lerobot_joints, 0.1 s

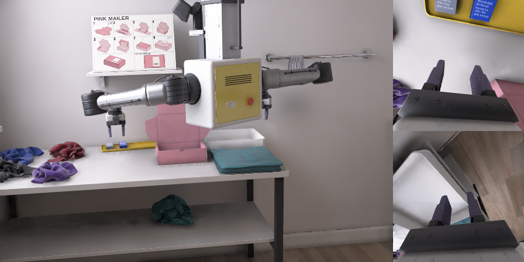R joints 82 114 -97 137 82 -79 83, 219 -489 144, -1 0 -100, -86 -51 0, 34. L joints 79 37 -88 87 82 -85 21, 584 205 111, -1 -1 -100, -48 -88 1, 54. Torso joints 316. Base. Camera -1405 1328 591, 75 -63 -21, -64 -76 -3
{"right_j1.pos": 82.4, "right_j2.pos": 114.1, "right_j3.pos": -96.8, "right_j4.pos": 137.2, "right_j5.pos": 82.2, "right_j6.pos": -78.6, "right_j7.pos": 82.8, "right_grip.pos": 36, "left_j1.pos": 79.2, "left_j2.pos": 36.8, "left_j3.pos": -87.8, "left_j4.pos": 86.5, "left_j5.pos": 82.4, "left_j6.pos": -85.3, "left_j7.pos": 21.1, "left_grip.pos": 57, "t1.pos": 316.0, "forward.pos": 0.0, "left.pos": 0.0, "turn_left.pos": 0.0}

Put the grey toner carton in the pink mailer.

{"right_j1.pos": 82.4, "right_j2.pos": 114.2, "right_j3.pos": -96.6, "right_j4.pos": 137.2, "right_j5.pos": 82.3, "right_j6.pos": -78.7, "right_j7.pos": 82.7, "right_grip.pos": 36, "left_j1.pos": 80.0, "left_j2.pos": 28.8, "left_j3.pos": -88.4, "left_j4.pos": 70.5, "left_j5.pos": 82.9, "left_j6.pos": -83.8, "left_j7.pos": 13.9, "left_grip.pos": 57, "t1.pos": 315.1, "forward.pos": 0.0, "left.pos": 0.0, "turn_left.pos": 0.0}
